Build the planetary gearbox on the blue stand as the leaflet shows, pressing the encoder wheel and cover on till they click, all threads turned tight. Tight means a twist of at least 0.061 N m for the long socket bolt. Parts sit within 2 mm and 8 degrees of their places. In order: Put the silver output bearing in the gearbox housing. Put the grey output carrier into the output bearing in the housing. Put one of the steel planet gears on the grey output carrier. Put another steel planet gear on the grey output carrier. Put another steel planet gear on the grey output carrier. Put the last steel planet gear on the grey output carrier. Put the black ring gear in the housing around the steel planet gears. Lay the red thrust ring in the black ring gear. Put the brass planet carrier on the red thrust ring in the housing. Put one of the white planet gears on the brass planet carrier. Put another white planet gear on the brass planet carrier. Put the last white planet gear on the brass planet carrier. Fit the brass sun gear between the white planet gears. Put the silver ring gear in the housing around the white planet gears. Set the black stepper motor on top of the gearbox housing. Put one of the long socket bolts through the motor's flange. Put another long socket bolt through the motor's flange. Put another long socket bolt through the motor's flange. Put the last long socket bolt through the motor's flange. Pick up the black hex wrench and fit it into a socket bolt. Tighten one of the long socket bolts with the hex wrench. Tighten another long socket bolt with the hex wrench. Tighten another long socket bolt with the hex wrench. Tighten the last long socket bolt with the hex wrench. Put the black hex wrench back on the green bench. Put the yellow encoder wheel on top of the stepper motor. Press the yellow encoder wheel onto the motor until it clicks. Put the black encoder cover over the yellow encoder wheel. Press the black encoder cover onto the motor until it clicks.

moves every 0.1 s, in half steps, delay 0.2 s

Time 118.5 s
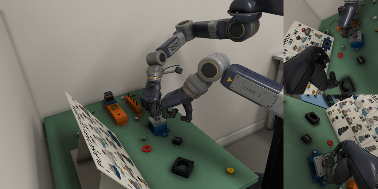C529 R503634451501600498467499406019t517522607i517569608m506545564r490542558l478542552e550571542 L519610404500600500588500452017t517476606i517430607m506457575r490460566l479461559e596584340

R502528498e497512494
R502526498e495508493
R504516499
hold
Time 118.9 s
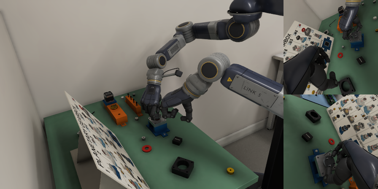C529 R503638451501600498467499406019t517522607i517569608m506545564r490542558l478542552e550573541 L519610404500600500588500452017t517476606i517430607m506457575r490460566l479461559e596583340

hold
R502498500
Ri500497499
Rt500501500i500499500
Rt500499500i500501500
Rt500497500i500502500
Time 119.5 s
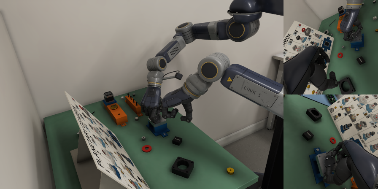C529 R503640451501600498467499406019t517522607i517569608m506545564r490542558l478542552e550573541 L519610404500600500588500452017t517476606i517430607m506457575r490460566l479461559e596583340

Rt500496501i500504500
Rt499496500i499506500m500499504r500500502l500499502
Rm500500506r500500504l501497503
Rt500499499m500500506r500499503l501498503
Rm500500505l500500502
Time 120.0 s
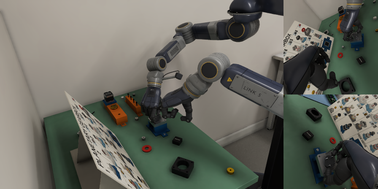C529 R503640451501600498467499406025t516518607i517574608m506544565r490541558l478541553e550573541 L519610404500600500588500452017t517476606i517430607m506457575r490460566l479461559e596583340

Rm500499504r500500502l500500502
Rr500500502
Rl500500502
Rm500500501r500500502
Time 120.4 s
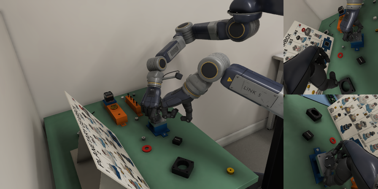C529 R503640451501600498467499406027t516517606i516576608m506544573r490541561l478540556e550573541 L519610404500600500588500452017t517476606i517430607m506457575r490460566l479461559e596583340

Rl500500502
R502490500r499500502
R502478500
R504464499r500500502
R504456499
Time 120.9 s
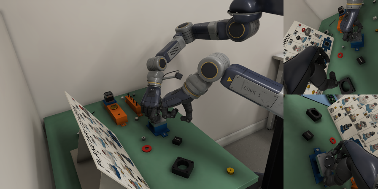C529 R503640451501600498467499406027t516517606i516576608m506543574r490541564l478539559e550573541 L519610404500600500588500452017t517476606i517430607m506457575r490460566l479461559e596583340

R502452500
R502452500e496470503
R502462500e496476501
R504474499
